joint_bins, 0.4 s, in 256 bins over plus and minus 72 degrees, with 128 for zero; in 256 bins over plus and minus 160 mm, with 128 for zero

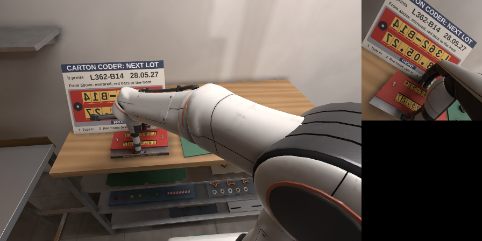R joints -37 -1 118 -48 40 54, 531 288 54, 2 5 -100, 100 0 2, 87, tips 20 -9 176, 30 99 179, 6 99 178, -14 57 94, -31 56 87. Torso joints 381. Base. Camera 24 152 593, 73 -5 -68, -7 -100 0

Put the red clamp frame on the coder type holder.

128 129 129 126 126 131 134 128 128 128 128 128 128 128 128 128 128 128 128 128 128 128 128 128 128 128
